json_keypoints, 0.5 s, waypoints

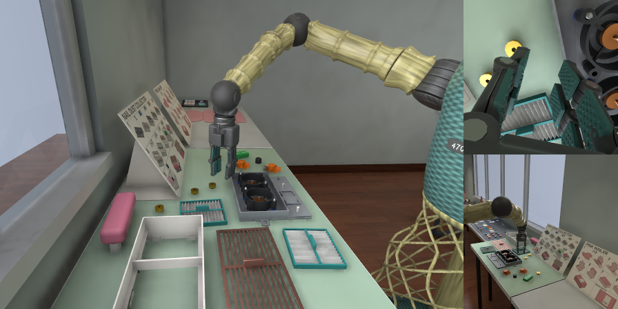R 728 -240 79, 0 0 -100, -84 53 0, 37. Base. Camera 797 507 426, -12 -92 -36, -99 11 4
{"arm": {"points": [728.1, -240.7, 198.7, 752.4, -255.3, 78.7, 704.6, -225.0, 78.7]}, "base": [0.0, 0.0, 0.000]}

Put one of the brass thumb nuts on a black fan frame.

{"arm": {"points": [757.5, -267.7, 170.5, 785.7, -274.3, 50.7, 731.1, -259.9, 50.3]}}
